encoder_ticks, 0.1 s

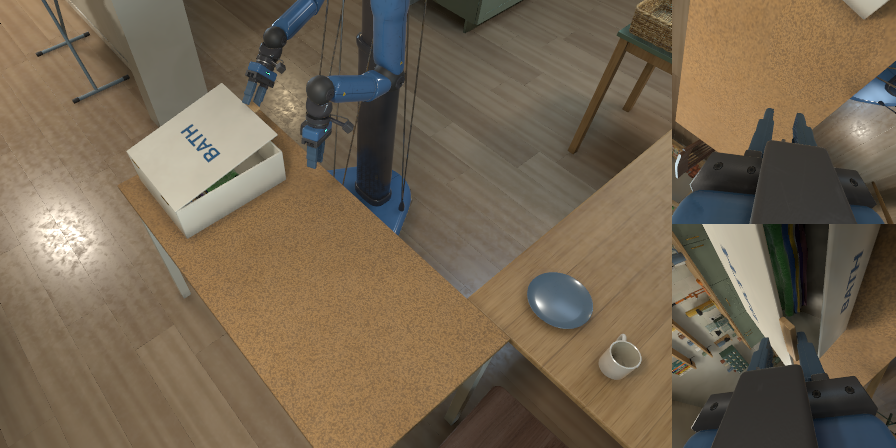R joints -22 -36 126 1 -37 103, 366 -95 238, 73 31 -60, -63 0 -77, 37. L joints 8 -12 132 -5 -106 -75, 384 275 273, 23 12 -97, -87 -41 -26, 30. Torso joints 840. Base. Camera 990 1158 1408, -36 -47 -81, -78 63 -2
1795,1634,3484,2061,1628,3220,37,2135,1910,3551,1992,847,1200,30,840,0,0,2048

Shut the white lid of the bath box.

1781,1631,3432,2039,1690,3243,37,2135,1910,3550,1992,847,1200,30,840,0,0,2048
